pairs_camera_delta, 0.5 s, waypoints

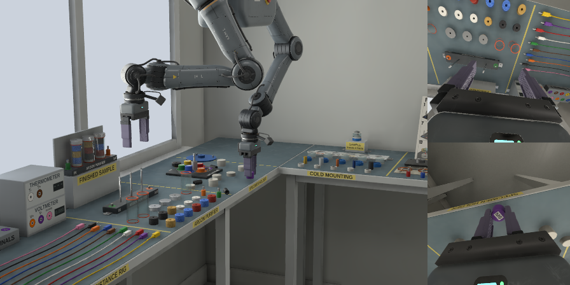R 140 114 2662, 1 98 19, -46 18 -87, 28. L -247 -6 2198, 1 98 19, -42 18 -89, 94. Base. Camera 662, -1 -98 -19

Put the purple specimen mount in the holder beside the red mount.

R: position x=-95 y=-35 z=+76 rotation rx=+0.2 ry=+31.1 rz=+6.2 grip=-28 | L: position x=+0 y=+0 z=+0 | base forward=+0 left=+0 turn_left=+0.0
